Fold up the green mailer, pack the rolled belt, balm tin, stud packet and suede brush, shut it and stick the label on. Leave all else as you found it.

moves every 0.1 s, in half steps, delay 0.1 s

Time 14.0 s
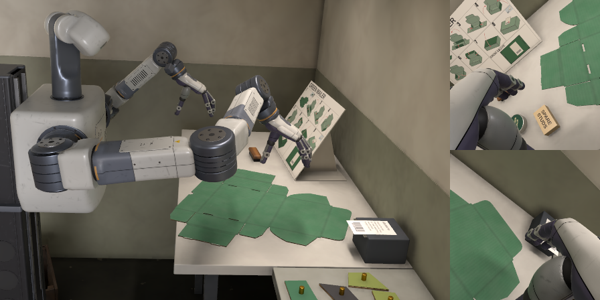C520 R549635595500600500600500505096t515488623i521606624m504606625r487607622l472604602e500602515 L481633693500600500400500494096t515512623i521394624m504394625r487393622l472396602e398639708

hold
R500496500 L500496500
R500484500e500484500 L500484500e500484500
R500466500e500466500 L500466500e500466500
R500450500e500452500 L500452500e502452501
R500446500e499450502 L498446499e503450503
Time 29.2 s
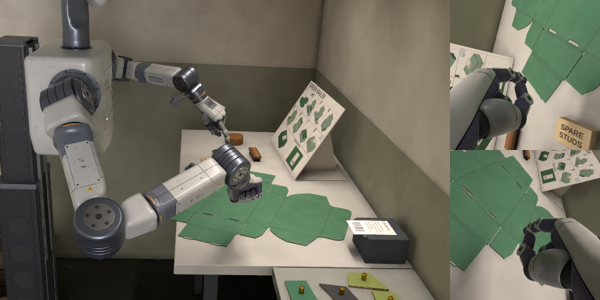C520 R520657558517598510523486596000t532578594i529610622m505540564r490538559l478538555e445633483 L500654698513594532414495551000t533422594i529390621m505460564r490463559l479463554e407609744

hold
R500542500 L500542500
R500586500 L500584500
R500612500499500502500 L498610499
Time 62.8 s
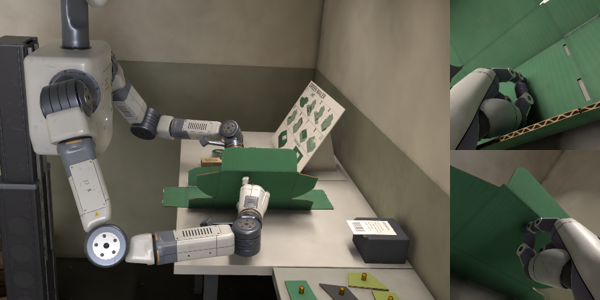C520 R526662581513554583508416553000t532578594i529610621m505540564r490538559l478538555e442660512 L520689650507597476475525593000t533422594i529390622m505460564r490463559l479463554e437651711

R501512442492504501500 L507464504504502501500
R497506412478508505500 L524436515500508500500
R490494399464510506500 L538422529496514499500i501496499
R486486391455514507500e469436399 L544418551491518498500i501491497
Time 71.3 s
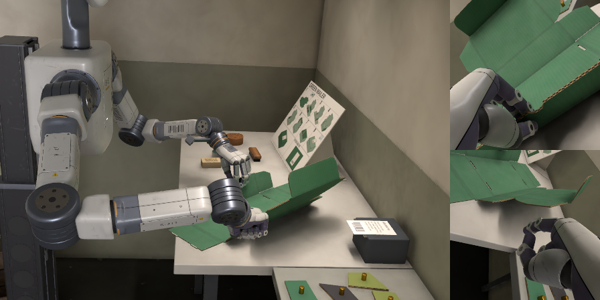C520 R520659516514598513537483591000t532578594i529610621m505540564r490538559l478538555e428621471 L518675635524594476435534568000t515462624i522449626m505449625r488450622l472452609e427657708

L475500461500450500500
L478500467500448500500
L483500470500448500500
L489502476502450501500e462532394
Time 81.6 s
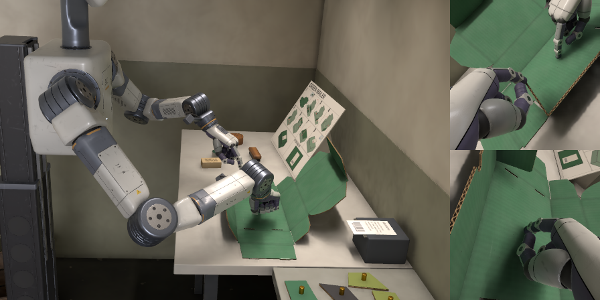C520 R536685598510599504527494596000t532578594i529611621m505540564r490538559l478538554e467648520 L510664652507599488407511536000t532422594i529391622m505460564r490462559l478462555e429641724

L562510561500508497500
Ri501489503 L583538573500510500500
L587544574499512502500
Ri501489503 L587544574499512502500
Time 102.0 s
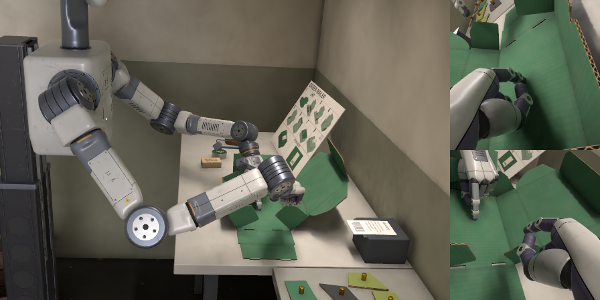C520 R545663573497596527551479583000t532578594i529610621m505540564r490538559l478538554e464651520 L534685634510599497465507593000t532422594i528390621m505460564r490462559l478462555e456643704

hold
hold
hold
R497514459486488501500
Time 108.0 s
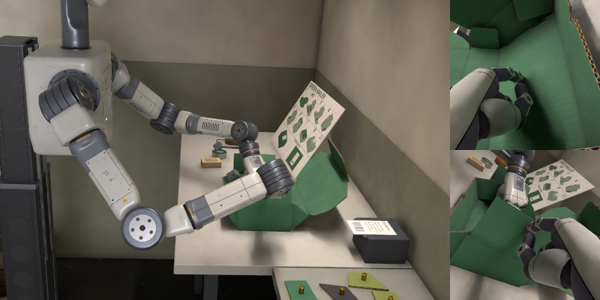C520 R539660576505594534515466593000t532578594i528610621m505540564r490538559l478538555e463650517 L534685635510599497465507593000t532422594i529390621m505460564r490462559l478462555e456643705

R504496441
R506504417i501501500 Li500505502
R506516404
R506530401
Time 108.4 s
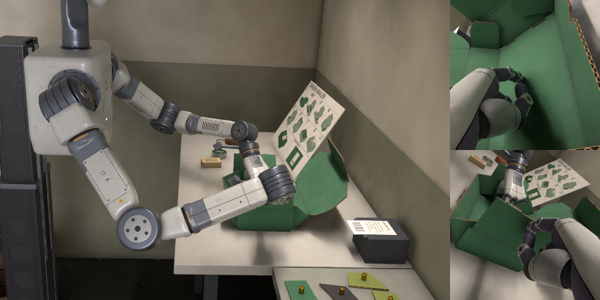C520 R539660563506594534515466593000t532578594i529611621m505540564r490538559l478538554e461649512 L534685635510599497465507593000t532422594i529390621m505460564r490462559l478462555e456643705

R507540403 Li500505502
R508546408496500502500i499499500
R507544413490500502500
R505522421485500503500
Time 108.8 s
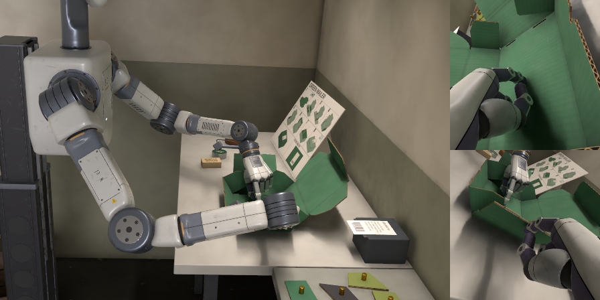C520 R540668544505594533516467593000t532578594i529610621m505540564r490538559l478538555e459646506 L534685635510599497465507593000t532422594i529390621m505460564r490462559l478462555e456643705

R505498434483500502500 Li500505502
R504490460489500501500
R503496484
hold
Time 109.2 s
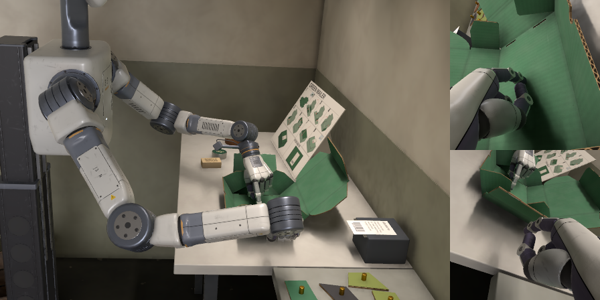C520 R540668533504597524516475596000t532578594i528610621m505540564r490538559l478538555e460642501 L534685635510599497465507593000t532422594i529390621m505460564r490462559l478462555e456643705

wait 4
R503502500
R504504498
hold
hold
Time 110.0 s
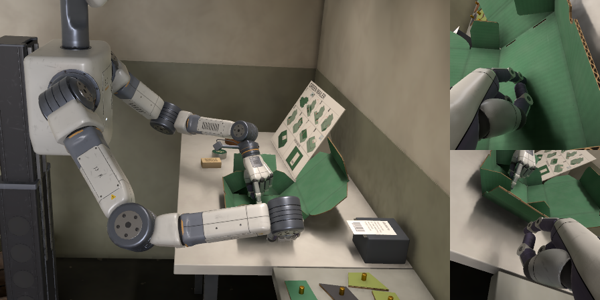C520 R541668532504597524516476596000t532578594i528610621m505540564r490538559l478538554e460642501 L534685635510599497465507593000t532422594i529390621m505460564r490462559l478462555e456643705

hold
L500476503
L498440509
R500500500 L491406524506488502500i500502501
L477400541504472501500i500497499
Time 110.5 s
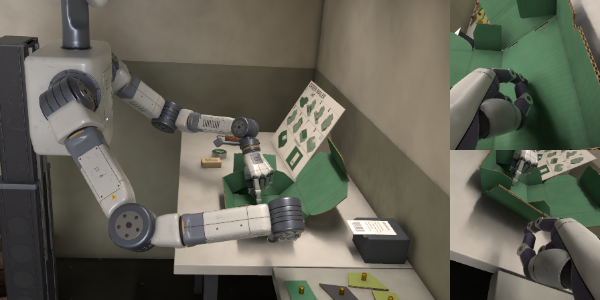C520 R541669532504597524516476596000t532578594i528610621m505540564r490538559l478538555e460642501 L534680635510600498465505593000t532422594i529394623m505460564r490462559l478462555e457641706

L467402556504460501500i500496498
L461406566503454503500
L459408570503452503500
L462416562503454503500i500499500
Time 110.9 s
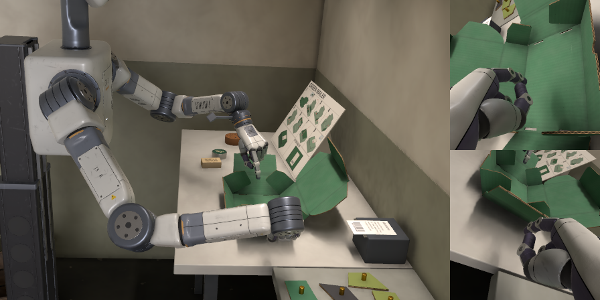C520 R541668532504597524516475596000t532578594i528610621m505540564r490538559l478538555e460642501 L528661646509600503443502582000t532422594i529391621m505460564r490462559l478462555e453634717

L474444541503470503500
hold
L500498503500498503500
hold
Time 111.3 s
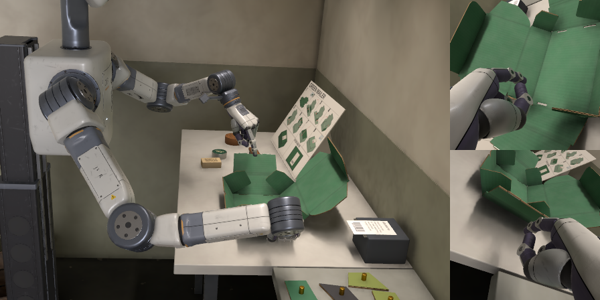C520 R541668532504597524516475596000t532578594i528610621m505540564r490538559l478538554e460642501 L523649655507600506427501568000t532422594i529390621m505460564r490462559l478462555e449629723

hold
Rt500498504i500501500m500500501
Rt501480520i498506497m500501514r500499506l500500501
Rt497440532i496513491m500520540r499506531l501497514
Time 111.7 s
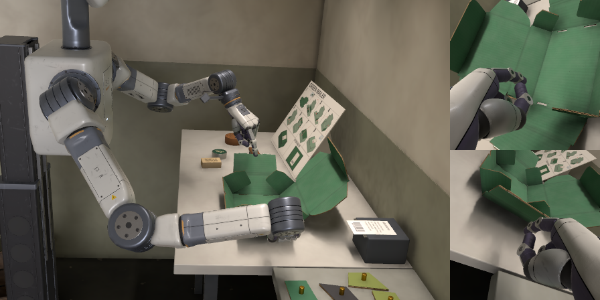C520 R541669532504597524516476596000t533577595i528610621m505540564r490538559l478538555e460642501 L523649655506600506427500568000t532422594i529390621m505460564r490462559l478462555e449629723

Rt488408520i494517488m499560549r497540555l497516544
Rt483407495i494514489m499581532r496586542l493560546
Rt488438484m499567508r498583518l488586517
Rt496469484m499535494l494571491
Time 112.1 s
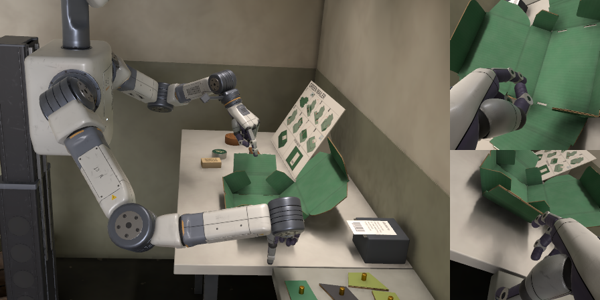C520 R541669532504597524516476596096t523494624i523627610m505590617r487571614l475550598e460642501 L523649655506600506427500568000t532422594i529390621m505460564r490462559l478462555e449629723

Rt501487491i500501499m500516493r501517493l498536479
Rt501495495r501510495l501511489
Rl500505494
Rm500502499
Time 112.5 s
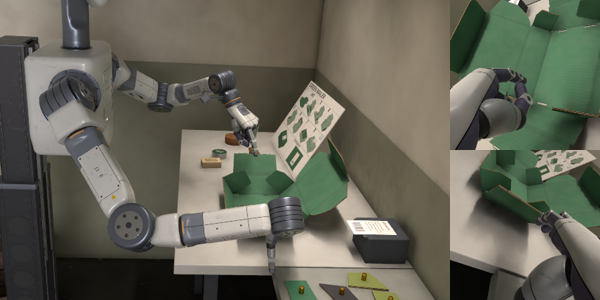C520 R541669532504597524516476596096t519463608i521630607m504628609r487626607l469623586e460642501 L523649655506600506427500568000t532422594i529390621m505460564r490462559l478462555e449629723

Rt495501499r500501499l500501499
Rt496501499 Lt500502502
Rt497500499 Lt499516516i498501501m500502511r500502504l500501501
Lt494543529i495503502m500489540r500504524l502504514
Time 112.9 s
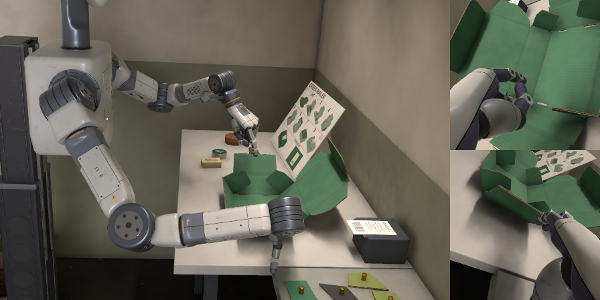C520 R541669532504597524516476596096t516464607i521630607m504630608r488631605l469625583e460642501 L523649655506600506427500568000t532422595i529390621m505460564r490462559l478462555e449629723

Lt489569529i493504503m499459558r497475557l500495540
Lt486573515m499435548r497438558l496461552
Lt487553501i497502501m499443523r497434538l491431534
Lt492528495l496442511
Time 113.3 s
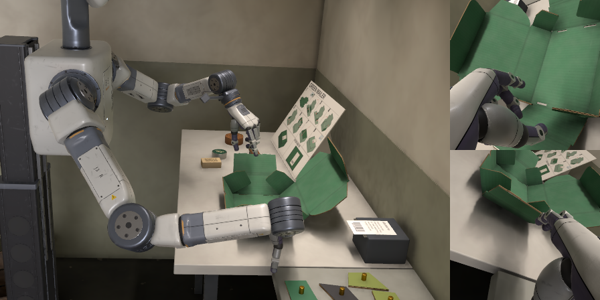C520 R541669532504597524516476596096t515464606i521630607m504630608r488631605l469625584e460642501 L523649655506600506427500568059t523484628i522393624m505427622r488445614l477459594e449629723

Lt496511497m500488499r500482498l496467494
Lr500490498l500489495
hold
hold
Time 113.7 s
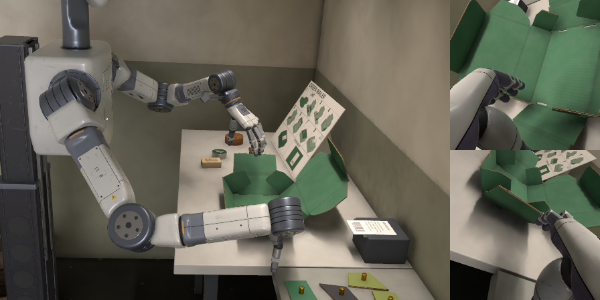C520 R541669532504597524516476596096t515464606i521630607m504630608r488631605l469625584e460642501 L523649655506600506427500568096t515512623i521394624m504394625r487397622l472399604e449629723

Ll500499499
R501482514497514503500 L493502499500500503500
R506448541495536506500 L483508499502498507500
R506428562494554511500 L472512500504498508500
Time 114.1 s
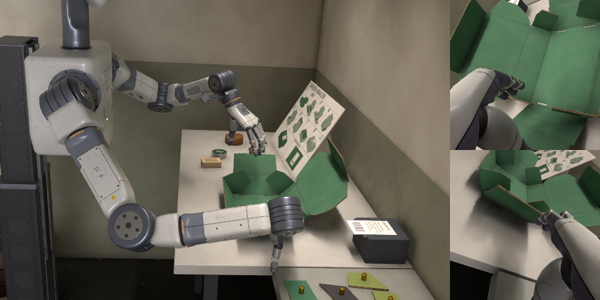C520 R541668533504597523519476595096t515463606i521630607m504630608r488631605l469625584e459642501 L523649655505600506427500568096t515512623i521394624m504394625r487394621l473398603e449629723

R500436570494562511500 L469512500505498509500
R494462570496564512500 L472512500504496511500
R487490570496564512500e476530517 L473512498504496511500
R484506567496564512500e480536528 L470512499504498511500
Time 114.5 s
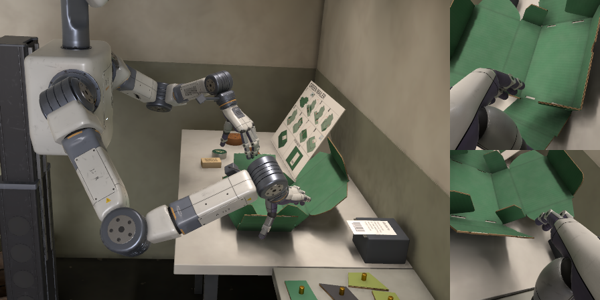C520 R541656546505598517556483581096t515463606i521630607m504630608r488631605l469625584e455645501 L517651655499600509425493566096t515512623i521394624m504394625r487394621l473399604e448629724

R481514567496564512500 L469512500504498511500
R481516567494564511500 L469514500504498511500
R482518566494562511500 L472514500504498511500
R487518570494562511500 L472514500504498511500
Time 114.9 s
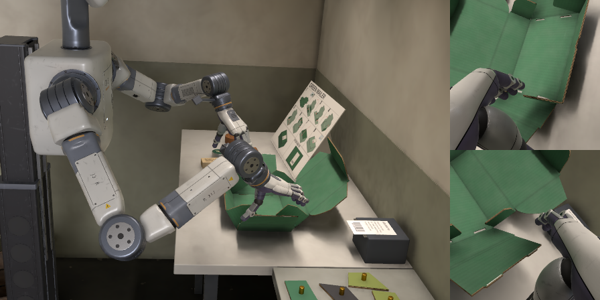C520 R538658559503599512587492549096t515463606i521630607m504630608r488631605l469625584e453652507 L510654655491599512425486565096t515512623i521394624m504394625r487394621l473399604e447630724

R497516573494562511500 L472512500504496511500
R513514583493564512500 L477512499504496508500
R527514590494564513500 L488512498503498505500
R540514597494564513500e572476608 L498514499502500504500
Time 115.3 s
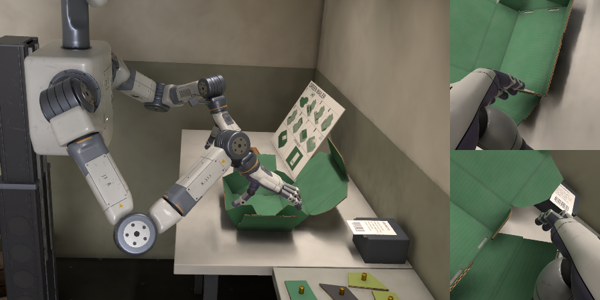C520 R537661573499600507600500508096t515463606i521630607m504630608r488631605l469625584e458657524 L505656655484598514425479562096t515512623i521394624m504394625r487394621l473399604e446630725

R544514601493562512500e583450594 L502514501
R534516585492554509500e574444571 L502514501
R513524563495540506500e542466553 L500514500500500503500
R495526535497524503500 L503514500
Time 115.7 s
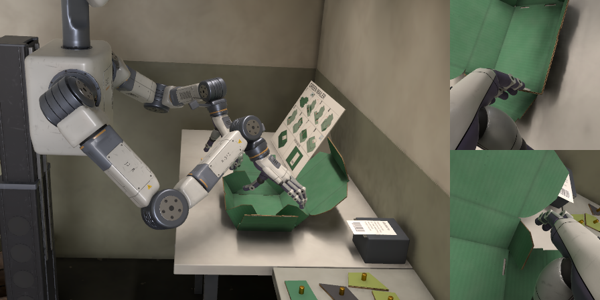C520 R544664593493600505594508466096t515463606i521630607m504630608r488631605l469625584e473649543 L504659655482597515425477562096t515512623i521394624m504394625r487394621l473399604e446631724

R486524514499510502500 L506514499
R486518501 L507512498
R491510498 L506510499
R496504499 L504506501
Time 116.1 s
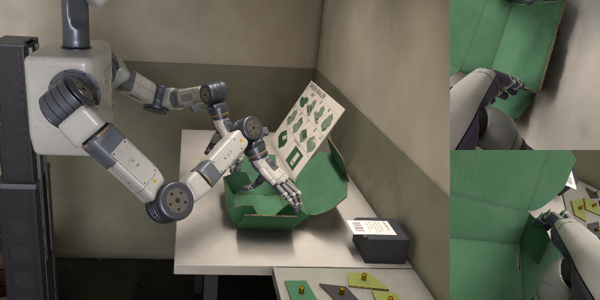C520 R542669597492600504589509456096t515463606i522630607m504631608r488631605l469625584e473649547 L505662655481597515426476562096t515512623i521394624m504394625r487394621l473399604e446632723

L502504501
R496502502i499499501 L503502500
R492502501502502501500m500499501 L507502501
R484502500 L511502499
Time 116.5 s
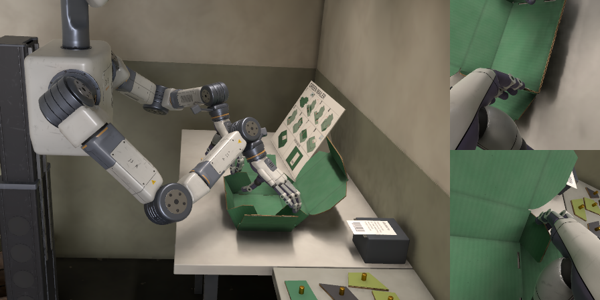C520 R541669597493600504589508456096t515463606i522631606m504631608r488631605l469625584e473649547 L506662655481597515426476562096t515512623i522394624m504394625r487394621l473399604e446632723

R479502501i498498502 L514502499
R474504500499504502500i498497502m501498501 L517504498i499501500
R473504501 L520504498
R473506501500504503500i498495503 L521504499
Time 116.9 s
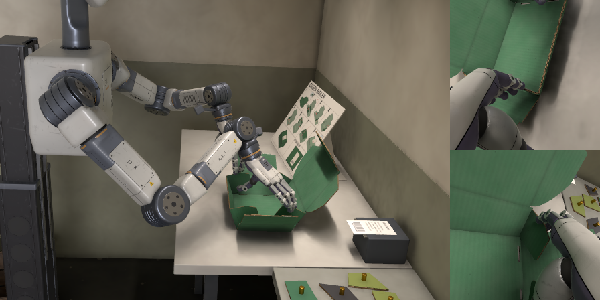C520 R538669597493600504589508455096t515463606i522632606m503631608r488631605l469625584e471651546 L508663655481597515426476562096t515512623i521394624m504394625r487394621l473399604e448632722

R473508501 L518506500i499500500
R474512500500504503500 L518506500
R477514499i497494503 L516506500
R478514498502504504500i497494504m502499500 L517506501
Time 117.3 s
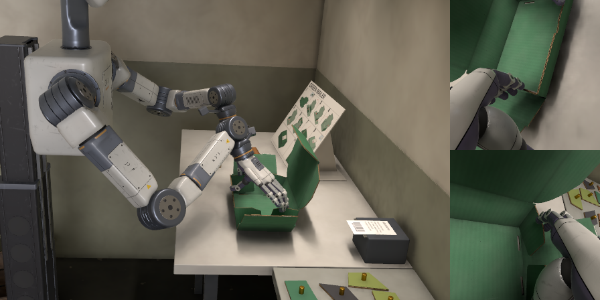C520 R532669598494600504588507453096t515463606i522632606m503630608r488631605l469625584e469653546 L512663654481597515426476562096t515512623i521394624m504394625r487394621l473399604e450632720

R481514498 L516506500i500501500
R488512498502502504500 L511506499i500502500
L506504499i500502500
Li500503501
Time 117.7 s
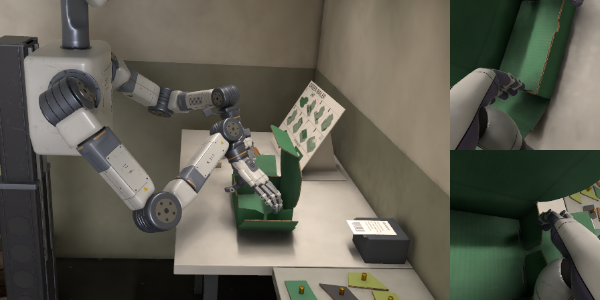C520 R529671598494600504587507452096t515463606i521631606m504630608r488631605l469625584e466655546 L515664654481597515426476562096t515512623i521395624m504394625r487394621l473399604e451633719

Ri498494504 Li499506502
Li499507503
R498508499500502503500 Li499507502
R498514499495502496500i497493504 L502502501
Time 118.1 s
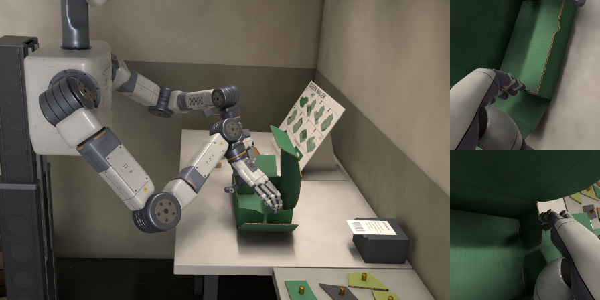C520 R529671598494600504587507452096t515463606i522631606m504631608r488631605l469625584e466655546 L515664654482597515425476562096t515512623i521398625m504394625r487394621l473399604e451633719

R498520499493502489500 Lm500498500
R498524499491500485500i497493504
R498526499490500484500m500499501
R500526500490502484500e493504489 Li500504501m500497499
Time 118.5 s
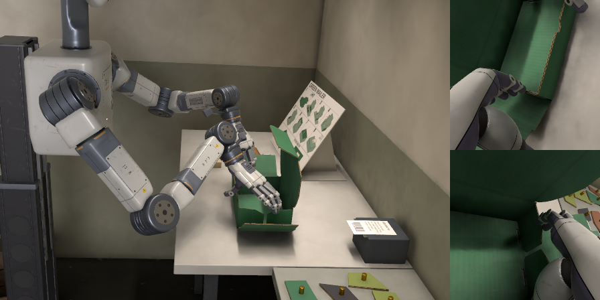C520 R529673597503600499587497451096t515463606i521630606m505630608r488631605l469625584e465656544 L515664654482597515425477562096t515512623i521400626m504395626r487394621l473399604e451633719

R500524500491502485500i497494504 L500502500
R500518500494502492500 L500492500i500505501m501496499
R498512499 L500480500
R498508499500500503500i498494504 L500470500i500502501m501499500
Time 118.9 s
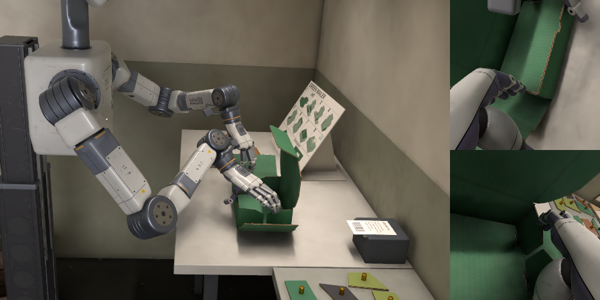C520 R529676597515599492586483452096t515463606i520630607m504631608r488631605l469625584e464657542 L515664655481597515425476562096t515512623i521402626m504393625r487394621l473399604e451633719

L505466504498502499500i500493498m500501500
Ri499494504 L522462531491512492500i500491498m499502501
R501508498t500501500 L540460561482524488500i500493498
L552458581477530487500m500501500
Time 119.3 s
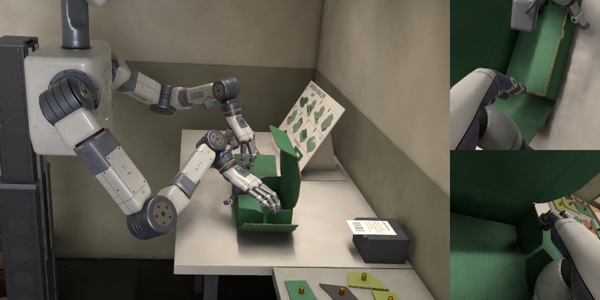C520 R529676597515599492586483452096t515463606i520630607m504631608r488631605l469625584e464657542 L516657656484598513427479565096t515512623i521400626m504392625r487394621l473399604e452630721

L554460586474532484500i500497499
Rt500501501 L552476589473534483500
Ri500495504 L544498595472538480500
L531528595471538479500
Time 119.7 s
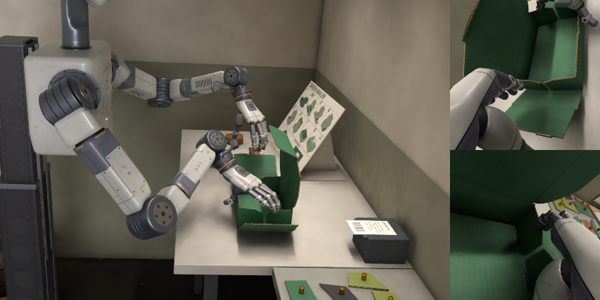C520 R529676597515599492586483452096t515463605i520629607m504630608r488631605l469625584e464657542 L527649673496600498442499582096t515512623i521395624m504394625r487394621l473399604e447626726

R501508498m500499501 L521548595471538479500
Ri500495503 L515564589471540482500
L515568582472540480500
L514576553471540479500
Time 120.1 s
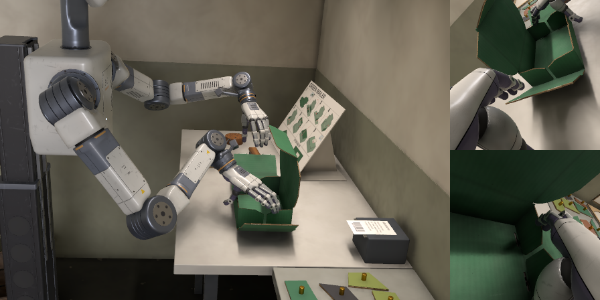C520 R529676597515598492586483452096t515464606i520629608m504630609r488631605l469625584e464657542 L532657691506597477467523592096t515512623i521394624m504393625r487394621l473399604e445629726

Rm500499500 L508578519472538480500
Ri501495503 L505566481482528488500
L503544461492514494500
Ri501496502 L503522468
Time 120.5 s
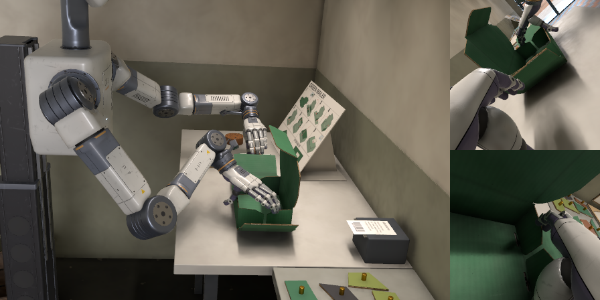C520 R529676597515598492586483452096t515464606i520629608m504630608r488631605l469625584e464657542 L534671696511590457494544590096t515512623i521394624m504393625r487394621l473399604e454632717

hold
Rt500500501m500501500
hold
hold
Rt501500500 L503482471496496492500t500489501i500512501m500513500r500512500l499505503
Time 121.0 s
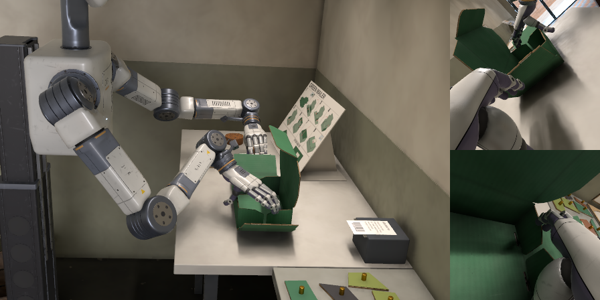C520 R529676597515599492586483452096t515464607i521629607m504630608r488631605l469625584e464657542 L534674692511589457496544590096t515512623i521394624m504393625r487394621l473399604e454634715

L503464446494492482500
Rt501500499 L499454435496488476500t500487501i500512500m500512500r500512500l500505502
R501508498 L501456439497486475500t500493501i500501500m499500500l500503502
L503460443500486474500t501479500i500510501m500504500r500503500l500502501e452520515
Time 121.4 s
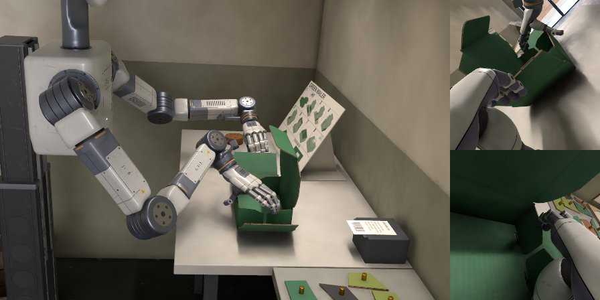C520 R529676597515599492586483452096t515464607i521630607m504631608r488631605l469625584e463657542 L534668683521587456496546589079t515501624i521407625m504406625r487405621l472405607e448638717

L503466446503486474500t502466497i500517500m500509500
Ri501496504 L504474444506486474500t502462493i500521499m500512499
R501510498 L506480443506488474500t499514499i500494499m500499500
L507484441504488473500
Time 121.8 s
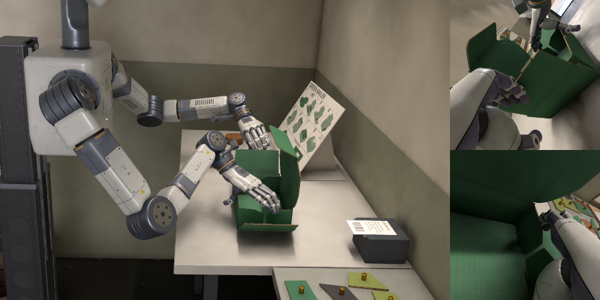C520 R529676597515599492586483452096t515463606i521630606m504631608r488631605l469625584e463657542 L535660672541582461496545589036t517470623i521423626m504415625r487408621l472407608e439642719

Ri501495504 L508488439504488473500m500491501
L508494439507486472500t500512500m500494500
Ri500494504 L507498444506488474500m500496500
Rm501499500 L505500463m500501500
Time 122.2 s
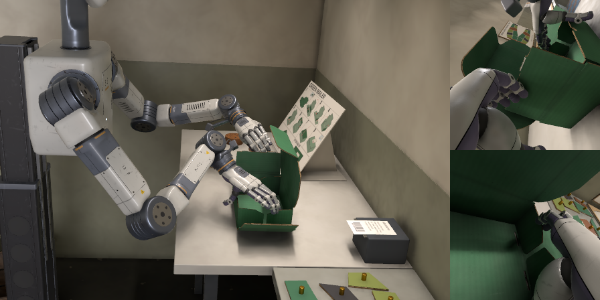C520 R529676597516598492586482452096t515463606i521631607m504631608r488631605l469625584e463657542 L537657660559574469496542591072t515496624i521410625m504408625r487408621l472407608e434647717

Ri500493504 L503500484501498493500i501498500
hold
R503508500t500501501
Ri500493504 Li501497500
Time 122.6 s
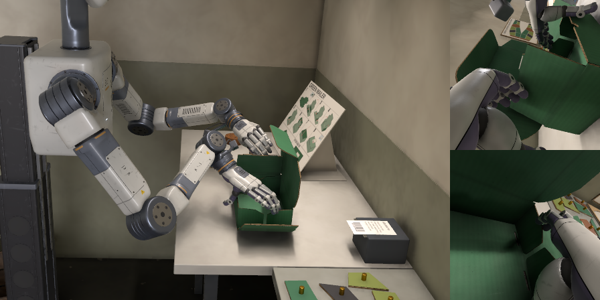C520 R529676597516598492586482452096t515463606i521631607m504630608r488631605l469625584e463657542 L538657656566570472496541591072t515497624i521411625m504408625r487408621l472407608e433649716

hold
L506506489501498496500t500487500i500511500m500512500r500512500l500511501
L510512472504494485500
L513518459506492477500t500488500i500511500m500512500r500512500l500512501
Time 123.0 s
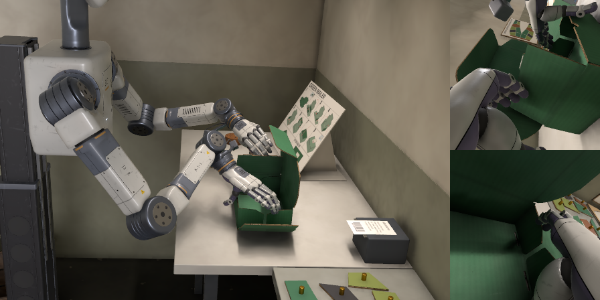C520 R529676597516598492586482452096t515464606i521630606m504630608r488631605l469625584e463657542 L538657656566569472496541591068t515495624i521413626m504411626r487410622l472409609e433649715

Ri500493505 L514524457507490475500t500490500i500507500m500512500r500512500l500511500
L515530463505490478500t500491500i500505500m500505500r500505500l500506500
L514534467505492481500t500498500i500504500m500506500r500505500l500504500
L513536475507494485500t500497500m500503500r500503500l500502500
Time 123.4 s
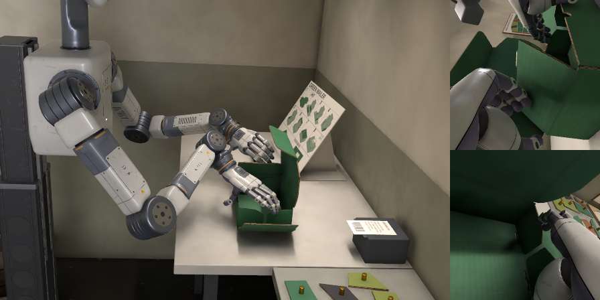C520 R529676597516598492586482452096t515464606i521630607m504630608r488631605l469625584e463657542 L541660648578559479497538593037t515480624i520428625m504426626r487426622l472425609e431655709

L514534480t500497499i501501500m500503499
L513532487507498498500t501484497i500507499m500505499
Rt500499500 L514530493509500502500t502473492i500514497m500508498
L510530498516500503500t502477493i500513497m500507498r500506500l500507500
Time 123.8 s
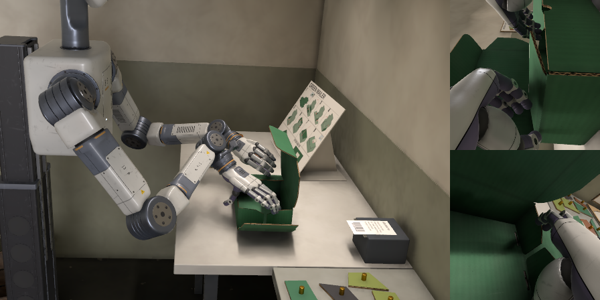C520 R529676597516598492586482452096t515464606i521630607m504630608r488631605l469625584e463657542 L543666644583554483497535594029t515475624i521431625m504430625r487429622l472427609e430658705

L506534499524500502500t501508502i501495501m500497501r500501500l500501500
L504538498533500504500t504517505i501490502r500499500l500499500
L504540495537500505500t506522506i501489502r500497500
Ri500493504 L505536497532502511500t505512502i501494501
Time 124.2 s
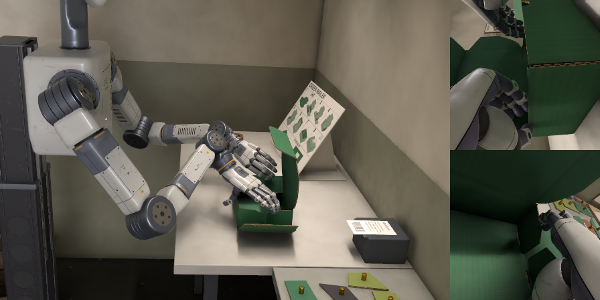C520 R529676597515598492586483452096t515463607i521630607m504630608r488631605l469625584e463657542 L544670644583555492497520598024t512471623i520431625m504432625r487431622l472429609e432657705

L500530500526502522500t500501500i501499500
Rt499501500 L496526505517500530500t499496499
L493526505509500533500i501504500
L493524505503500534500i501505499
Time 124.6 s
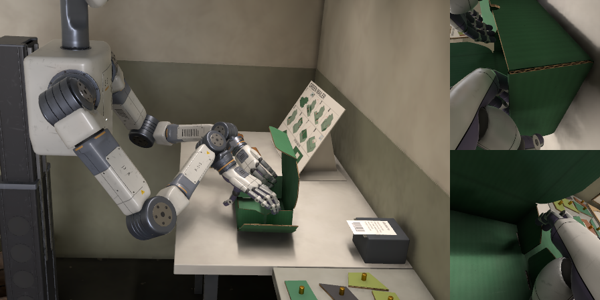C520 R529676597516598492586482452096t515463606i521629607m504630608r488631605l469625584e463657542 L543676644576565501497502600038t516480625i521424626m504430625r487429622l472427609e438656704

Rt501500500 L495522503501500534500i501506500
Rt501500500 L497514500500500526500t500499500i501506499
Ri501494504 L499508502i501506499
Li500505499
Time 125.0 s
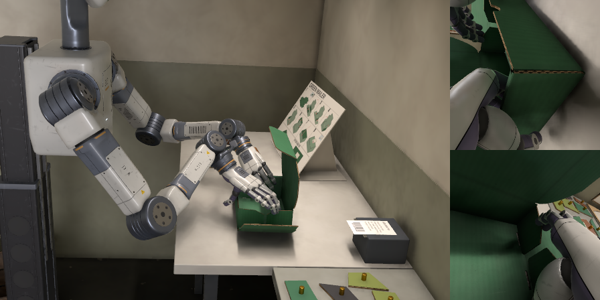C520 R529676597516598492586482452096t515464606i521629607m504630608r488631605l469625584e463657542 L542680644560580502496500600034t515477625i522427626m504429626r487429622l472427609e443653703

Li500505499
hold
Lt500494500i499502500m500506500r500505500l500505500
L504502501i499501500
